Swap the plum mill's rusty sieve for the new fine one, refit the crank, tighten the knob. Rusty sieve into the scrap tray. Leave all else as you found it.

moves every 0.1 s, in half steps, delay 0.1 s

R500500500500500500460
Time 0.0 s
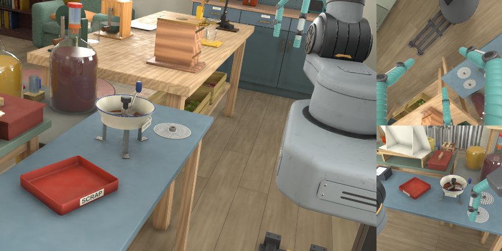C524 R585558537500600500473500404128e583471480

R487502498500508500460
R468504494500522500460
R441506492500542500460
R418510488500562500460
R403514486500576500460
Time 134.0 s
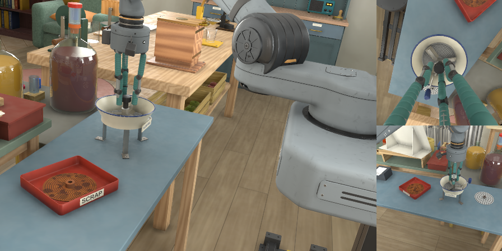C524 R473607522500600500447500415033e505505481

R500500500500390500500
R499500499500388500500
R500500500500388500500
R501500501500390500500
R500500500500390500500
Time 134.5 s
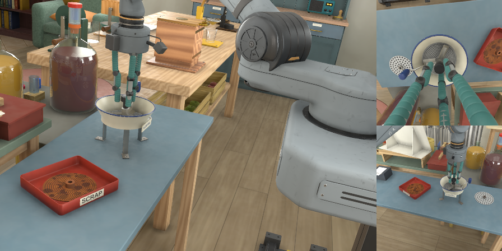C524 R473607522500600500547500412033e506503483

R499500499500390500500
R500500500500390500500
R501500501499392499500
R500500500499402499500
R500500500500420500500
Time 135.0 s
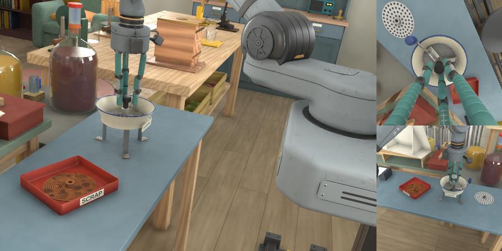C524 R473607522500600500600500493033e507502486

R501500499500454500500
R500500500
hold
hold
R500500500500504500482
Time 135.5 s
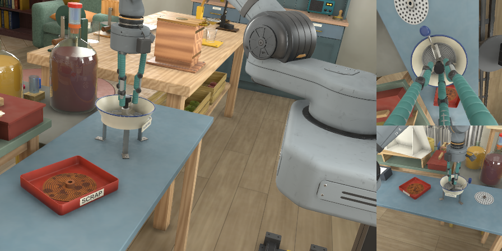C524 R473607522500600500598500522033e508502486

R500500500500510500500
R500500500500528500500
R500500500500550500500
R500500500501576501500
R500500500501598501500
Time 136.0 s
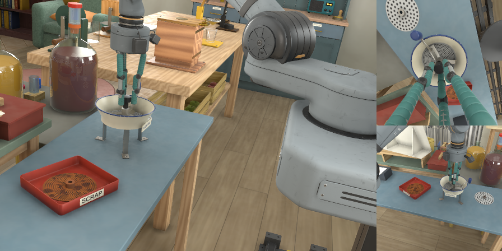C524 R473607522500600500600500493027e507502486

R500500500500608500500
R500500500500612500500e492508488
R501500501500612500500
R501500501500610500500
R501500501500610500500
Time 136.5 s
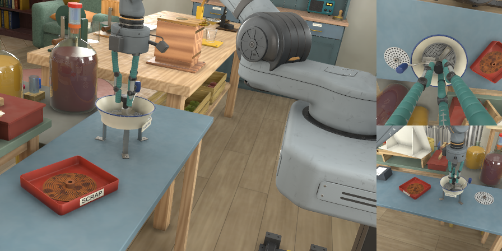C524 R473607522500600500547500412026e506503484

R501500501500612500500
R501500501500612500500
R501500501500610500500
R501500501500610500500
R501500501500610500500
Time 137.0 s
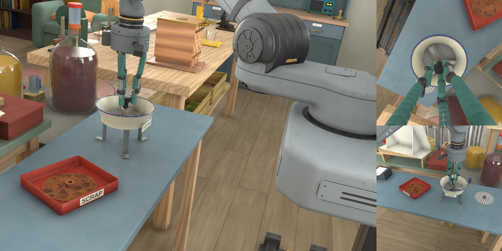C524 R473607522500600500447500415026e505505482

R501500501500610500500
R501500501500612500500
R501500501500612500500
R501500501500610500500e498516489
R501500501500610500500
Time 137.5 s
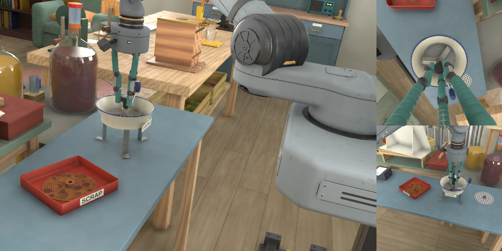C524 R473607522500600500400500503026e505507480

R501500501500610500500
R501500501500610500500
R501500501500612500500
R501500501500612500500
R501500501500610500500
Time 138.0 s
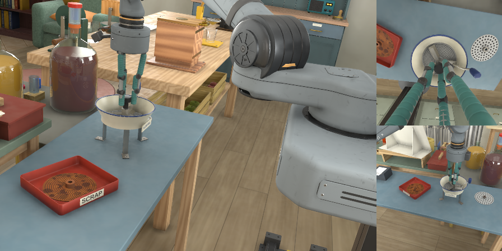C524 R473607522500600500453500588026e504510478

R500500500500610500500
R500500500500610500500
R500500500500610500500
R500500500500610500500
R500500500500598500500
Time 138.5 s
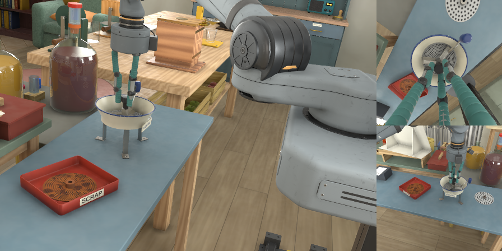C524 R473607522500600500552500586026e504514476

R500500500500578500500
R500500500500546500500
hold
hold
hold
